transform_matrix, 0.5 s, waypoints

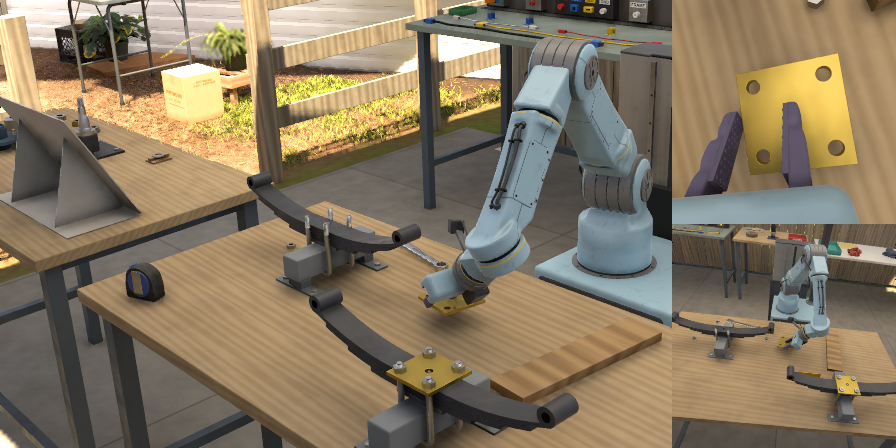R 537 3 52, -12 -69 -71, -98 18 -1, 35. Camera 1645 1115 824, -57 -73 -37, -77 64 -7
matrix: -0.132 -0.984 -0.122 0.537 -0.700 0.180 -0.691 0.003 0.701 -0.005 -0.713 0.052; gripper: 0.035

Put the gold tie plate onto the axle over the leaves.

matrix: -0.124 -0.985 -0.123 0.538 -0.698 0.175 -0.694 -0.009 0.705 0.000 -0.709 0.184; gripper: 0.000
